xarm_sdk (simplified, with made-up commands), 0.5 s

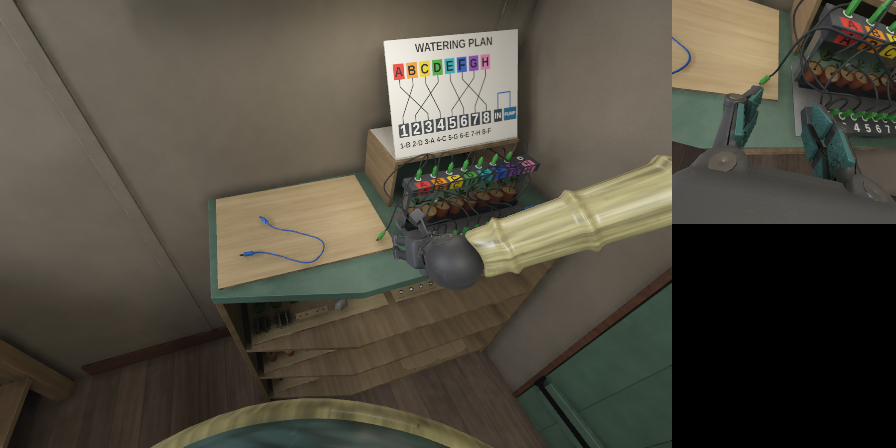R 627 -66 998, 74 18 -65, 28 -96 5, 62. Base. Camera 130 16 1519, 70 14 -70, 20 -98 0
arm.set_servo_cartesian([626.9, -65.9, 998.1, 175.2, -49.2, 19.8])
arm.set_gripper_position(473)
base.move(0.0, 0.0, 0.0)

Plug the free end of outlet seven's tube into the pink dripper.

arm.set_servo_cartesian([642.1, -35.4, 981.0, 195.8, -59.0, -12.8])
arm.set_gripper_position(496)
